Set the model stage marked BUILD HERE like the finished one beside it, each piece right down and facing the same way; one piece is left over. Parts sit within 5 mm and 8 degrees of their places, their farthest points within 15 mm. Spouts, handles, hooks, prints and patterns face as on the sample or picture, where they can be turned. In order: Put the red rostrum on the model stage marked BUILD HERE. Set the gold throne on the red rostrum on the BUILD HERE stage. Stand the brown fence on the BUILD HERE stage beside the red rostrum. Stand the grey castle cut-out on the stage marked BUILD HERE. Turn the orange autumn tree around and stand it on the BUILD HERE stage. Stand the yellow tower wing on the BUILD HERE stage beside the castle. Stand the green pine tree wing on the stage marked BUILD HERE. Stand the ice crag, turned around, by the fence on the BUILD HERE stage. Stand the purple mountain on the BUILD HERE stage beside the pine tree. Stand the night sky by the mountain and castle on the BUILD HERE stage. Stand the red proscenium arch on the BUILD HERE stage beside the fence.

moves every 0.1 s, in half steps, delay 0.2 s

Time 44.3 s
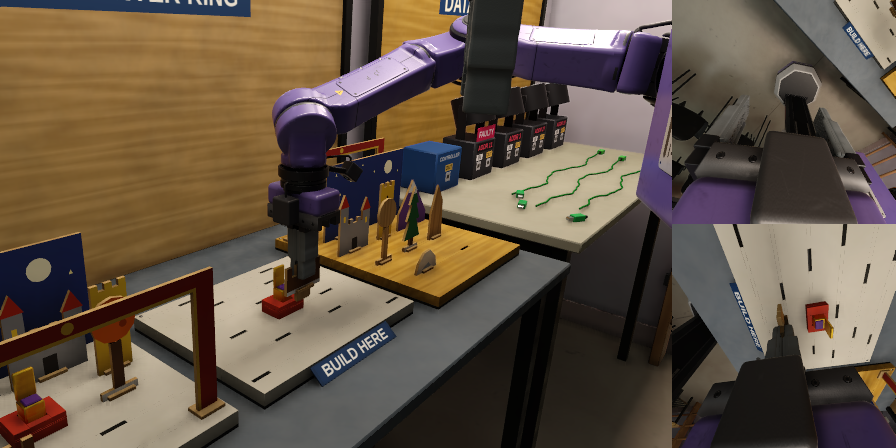C519 R489588439501600500422501563004e555510482 L529513359500600500518500598094e566473286

R491538496
R496524502
hold
hold
hold
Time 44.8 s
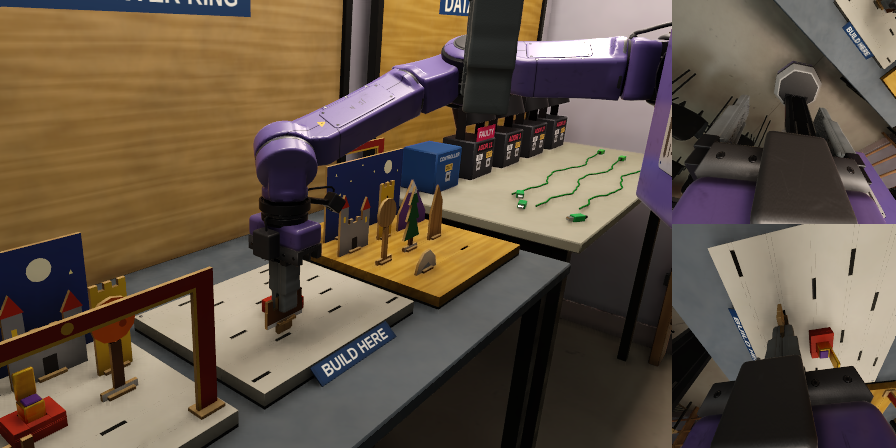C519 R486597436500600500422500563004e553515478 L529513359500600500518500598094e566473286

R500502500500502500500
R499506502
R502510501
R502512501
R502516501
R500518500
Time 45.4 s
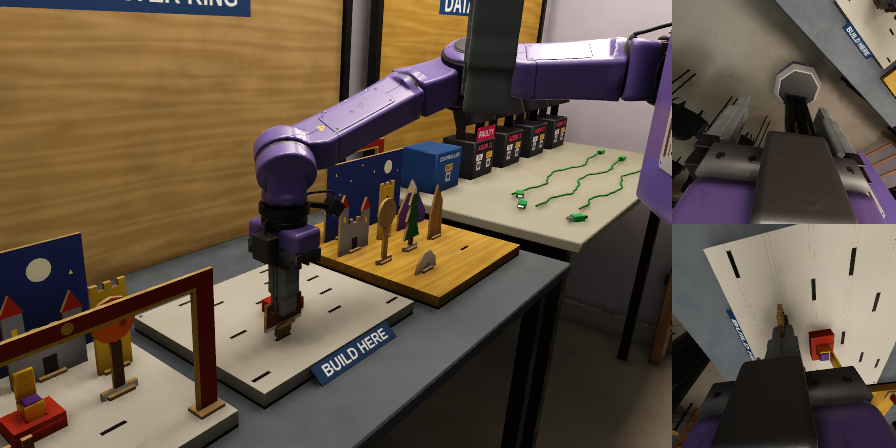C519 R486599436500600500423500563004e553516477 L529513359500600500518500598094e566473285

R500520500
R500522500
R500524500
R500524500
R502520501
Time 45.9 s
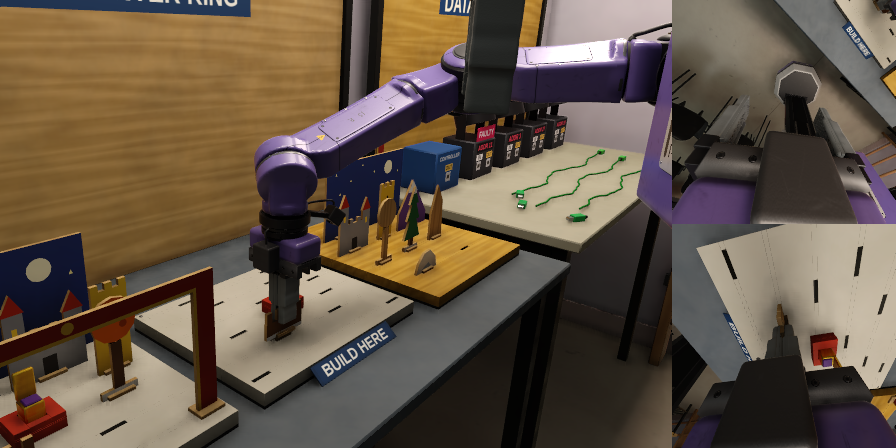C519 R486602436500600500423500563004e553518476 L529513359500600500518500598094e566473285

hold
hold
hold
hold
R502508501
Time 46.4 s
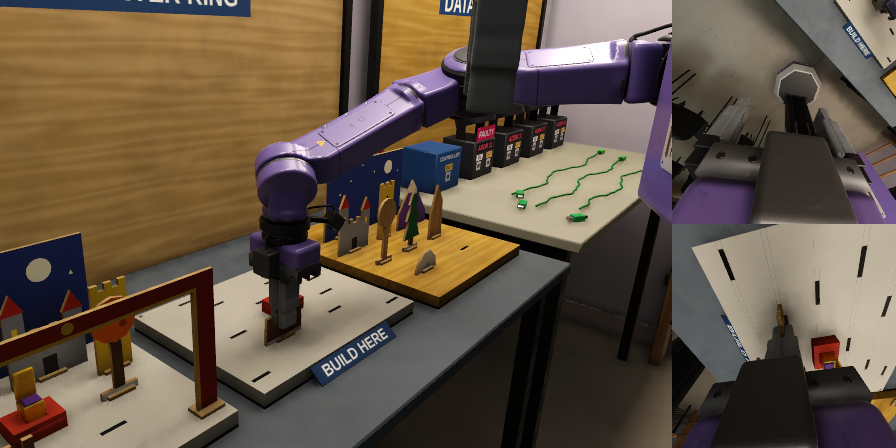C519 R486603436500600500423500563004e553519476 L529513359500600500518500598094e566473285

R502502501500500500526
hold
R499498502
hold
R500494500
R500488500
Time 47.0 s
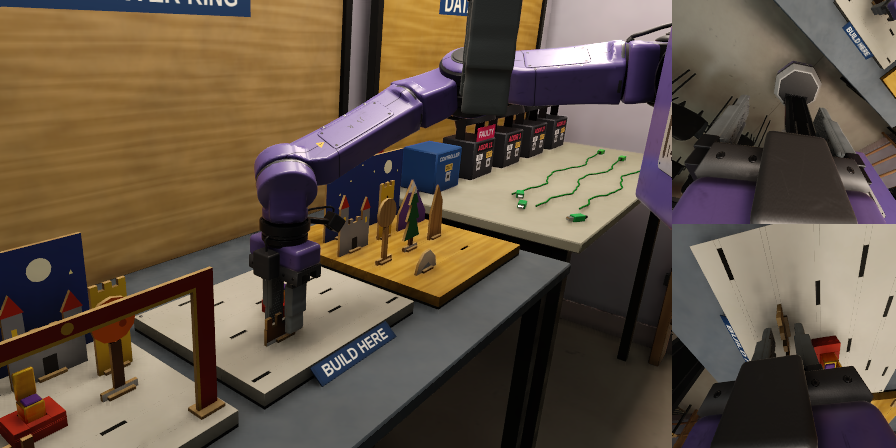C519 R486604436500600500423500563030e553519476 L529513359500600500518500598094e566473286

R500478500
R503460507
R506442519
R514430545
R524428569
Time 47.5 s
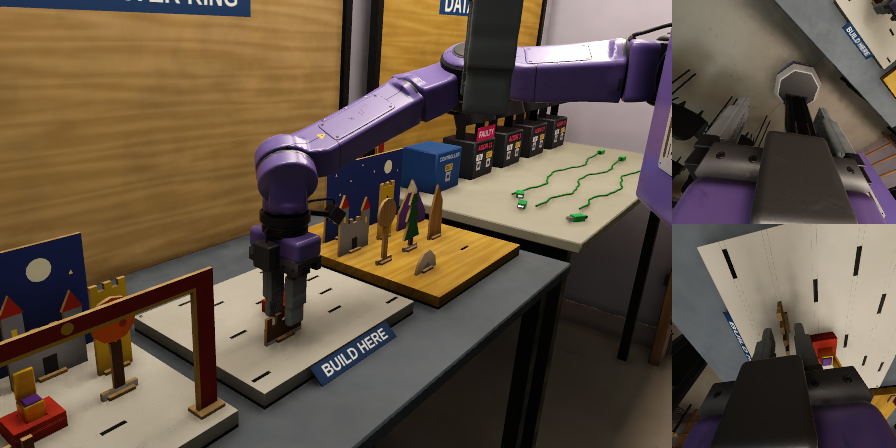C519 R486598437500600500423500563030e554514479 L529513359500600500518500598094e566473285

R531438594
R536448610
R540458618
R541462621
R541466621
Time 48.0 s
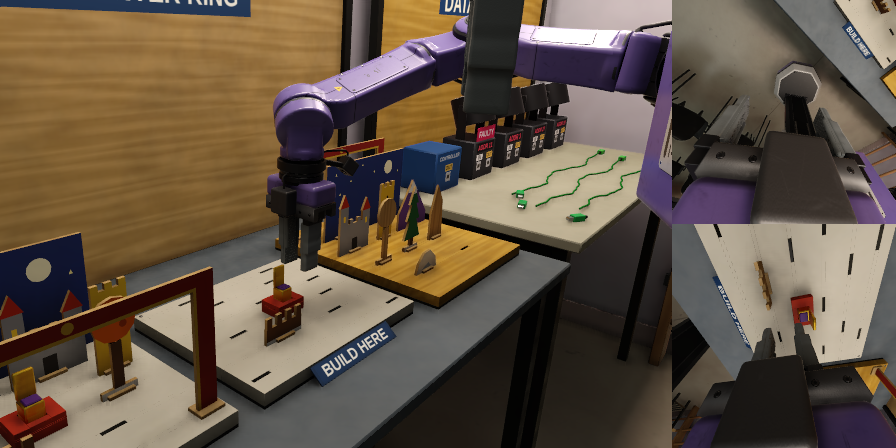C519 R492584456499600500423499564030e563504498 L529513359500600500518500598094e566473285

R541466621
R541466621
R539466623
R539464623
R541466621
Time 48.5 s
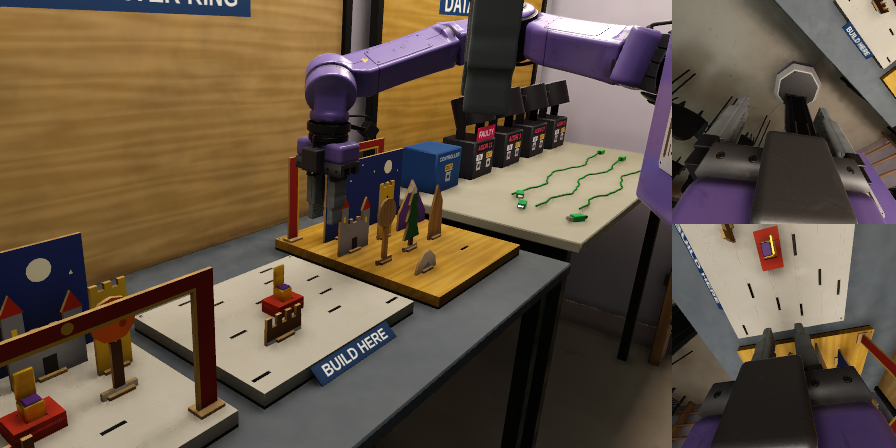C519 R501575483499600500423499563030e579500514 L529513359500600500518500598094e566473285

R540468618
R538476614
R534494604501500498500
R529518590
R521548567
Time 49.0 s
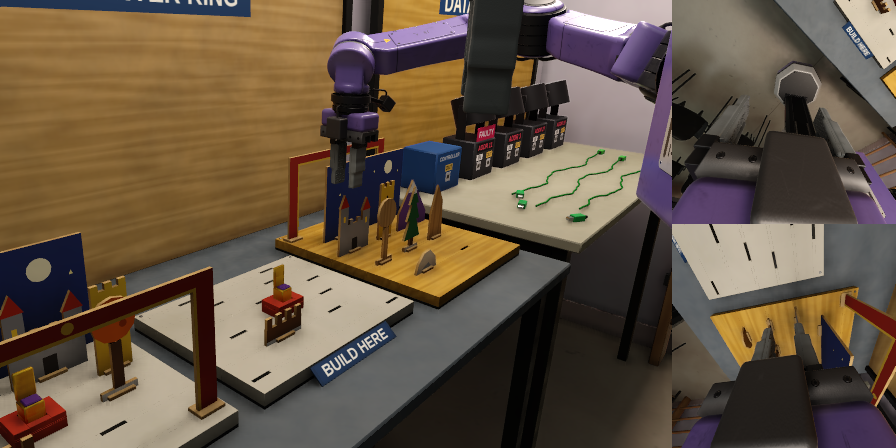C519 R509568511499600500423500563030e592498523 L529513359500600500518500598094e566473285

R516572546
R510590524
R505594511
R502586501
R500570500
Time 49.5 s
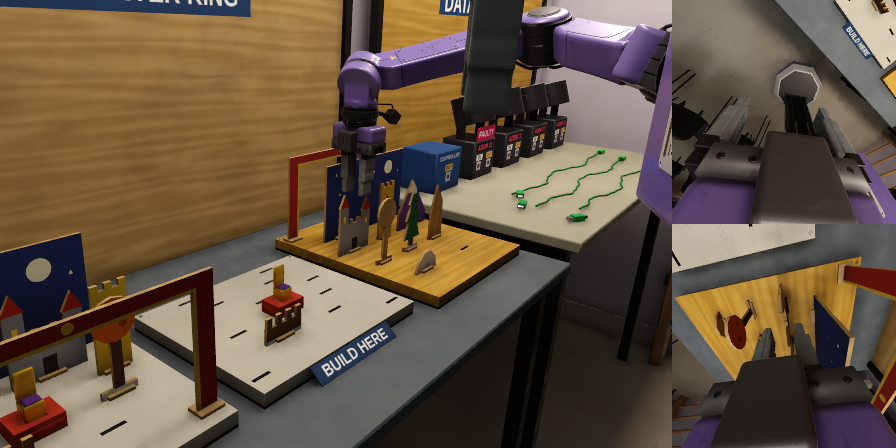C519 R513585523500600500423500563030e593504524 L529513359500600500518500598094e566473285

R500550497
R500534500
hold
R500506500
hold
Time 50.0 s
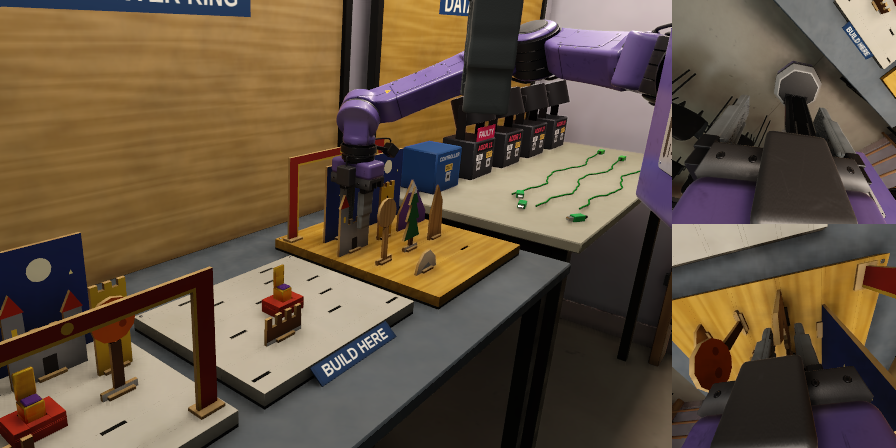C519 R513596523500600500423500563030e591509523 L529513359500600500518500598094e566473285

hold
R500500500
R500500500500500500470
hold
hold
hold
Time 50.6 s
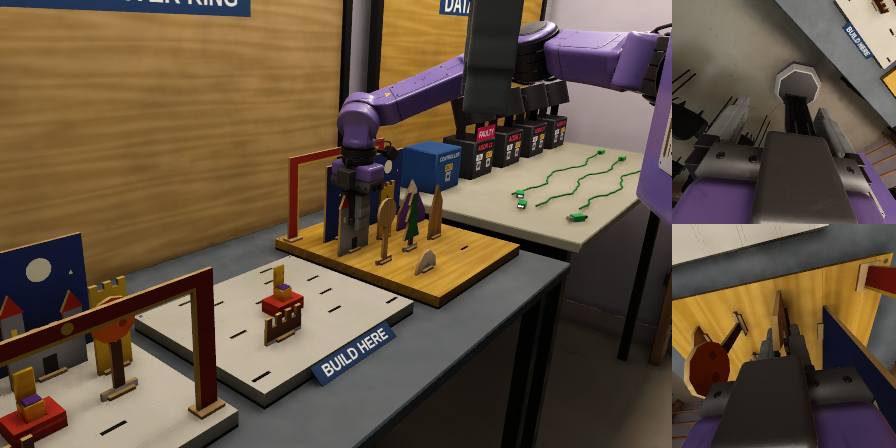C519 R513596523500600500423500563004e591509523 L529513359500600500518500598094e566473285

R500498500
R500490500
R500480500
R500462500
R498446496
R489434487
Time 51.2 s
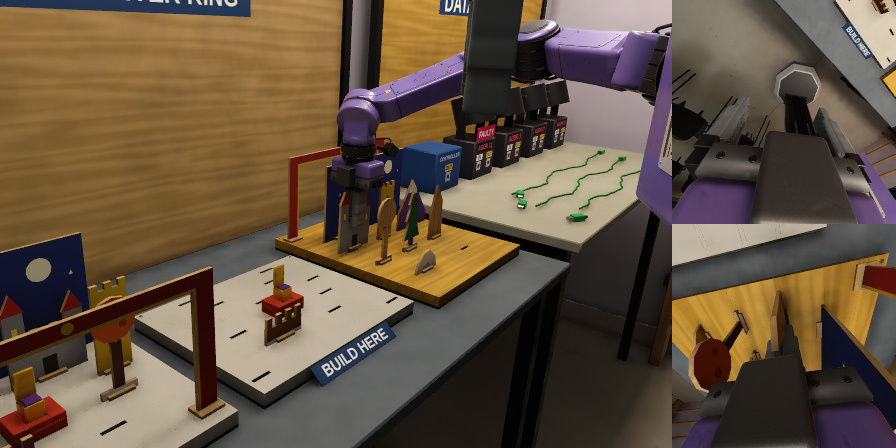C519 R513593523500600500423500563004e591507523 L529513359500600500518500598094e566473285

R479430475
R460440456
R444456442
R430476427
R421492418
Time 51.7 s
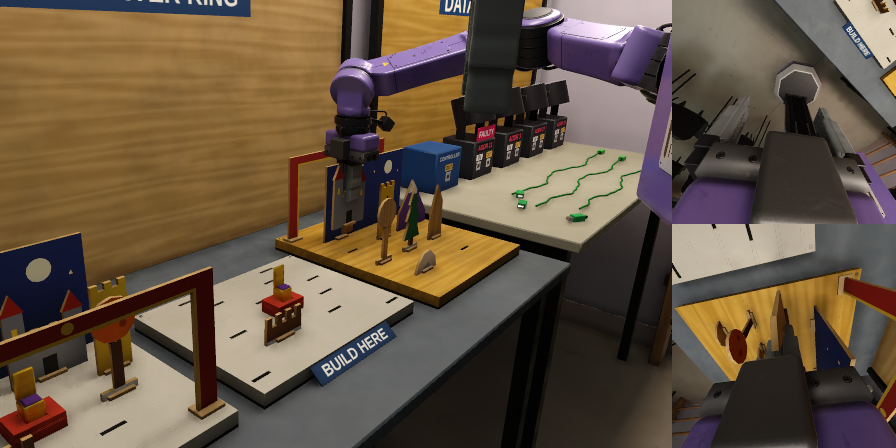C519 R507579516500600500423500563004e588502521 L529513360500600500518500598094e566473286

R417502413
R419508411
R417512413
R421516415
R431524425
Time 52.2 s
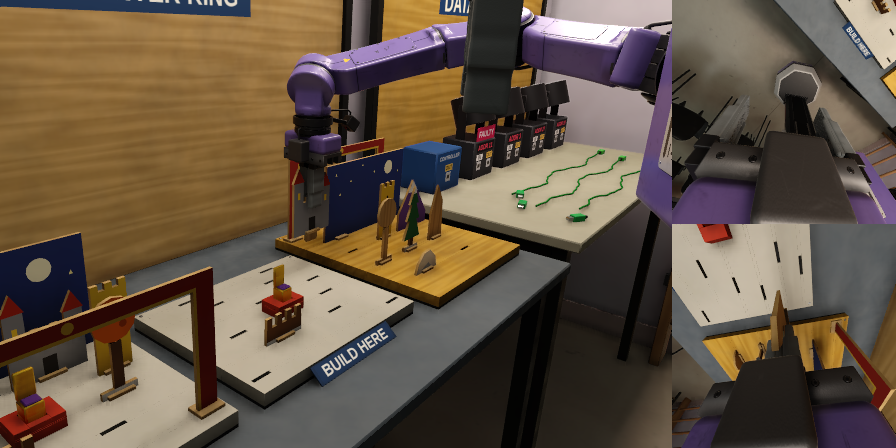C519 R488579497501600500423501563004e569504506 L529513359500600500518500598094e566473286

R441532438
R461542459
R475544477
R489538492
R497528498
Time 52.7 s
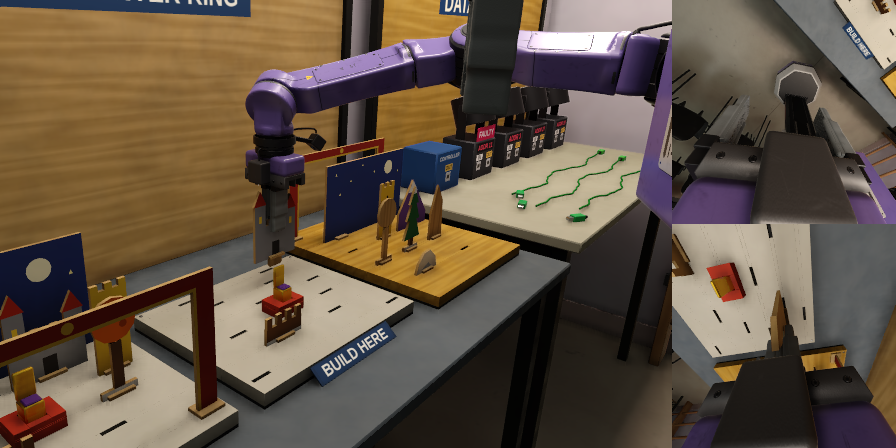C519 R476587483501600500423500563004e558512489 L529513359500600500518500598094e566473286

R500516500500498500500
hold
hold
hold
hold
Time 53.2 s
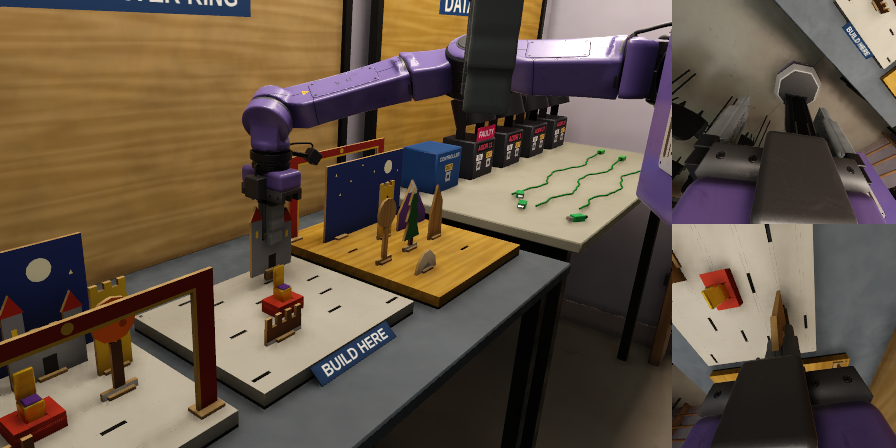C519 R476590483500600500422500563004e557514487 L529513359500600500518500598094e566473285

R500502500
R499504502
R500508500
R500510500
R500514500
R500518500
